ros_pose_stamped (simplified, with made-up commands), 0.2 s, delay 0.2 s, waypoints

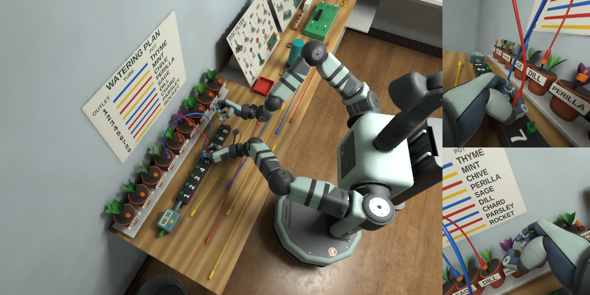R 653 -121 205, 79 56 -24, 60 -79 13, 11, tips 15 23 90, 14 56 92, 5 36 62, -9 34 55. L 681 -36 48, 83 -42 -37, -48 -87 -8, 0, tips 17 -29 90, 15 -47 92, 6 -38 53, -9 -37 47. Base. Camera 500 540 1151, 9 -47 -88, -98 -17 -1
right_pose: {position: {x: 0.6529, y: -0.1210, z: 0.2054}, orientation: {x: -0.733, y: -0.288, z: -0.598, w: 0.146}}
right_gripper: {position: 0.0109}
right_thumb: {thumb_x: 0.0149, thumb_y: 0.0228, thumb_z: 0.0905}
right_index: {index_x: 0.0143, index_y: 0.0562, index_z: 0.0919}
right_middle: {middle_x: 0.0054, middle_y: 0.0362, middle_z: 0.0623}
right_ring: {ring_x: -0.0088, ring_y: 0.0337, ring_z: 0.0553}
left_pose: {position: {x: 0.6806, y: -0.0364, z: 0.0477}, orientation: {x: 0.797, y: -0.227, z: 0.549, w: 0.106}}
left_gripper: {position: 0.0002}
left_thumb: {thumb_x: 0.0169, thumb_y: -0.0293, thumb_z: 0.0896}
left_index: {index_x: 0.0154, index_y: -0.0466, index_z: 0.0919}
left_middle: {middle_x: 0.0057, middle_y: -0.0376, middle_z: 0.0526}
left_ring: {ring_x: -0.0090, ring_y: -0.0366, ring_z: 0.0470}
base: {forward: 0.0000, left: 0.0000, turn_left: 0.000}

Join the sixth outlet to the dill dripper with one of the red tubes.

right_pose: {position: {x: 0.6454, y: -0.1243, z: 0.2034}, orientation: {x: -0.747, y: -0.322, z: -0.567, w: 0.130}}
right_thumb: {thumb_x: 0.0149, thumb_y: 0.0220, thumb_z: 0.0904}
right_index: {index_x: 0.0142, index_y: 0.0565, index_z: 0.0919}
right_middle: {middle_x: 0.0047, middle_y: 0.0364, middle_z: 0.0623}
right_ring: {ring_x: -0.0084, ring_y: 0.0339, ring_z: 0.0547}
left_pose: {position: {x: 0.6783, y: -0.0348, z: 0.0477}, orientation: {x: 0.797, y: -0.227, z: 0.549, w: 0.107}}
left_gripper: {position: 0.0026}
left_thumb: {thumb_x: 0.0167, thumb_y: -0.0270, thumb_z: 0.0898}
left_index: {index_x: 0.0154, index_y: -0.0477, index_z: 0.0920}
left_middle: {middle_x: 0.0057, middle_y: -0.0377, middle_z: 0.0534}
left_ring: {ring_x: -0.0090, ring_y: -0.0357, ring_z: 0.0469}
base: {forward: 0.0000, left: 0.0002, turn_left: 0.000}
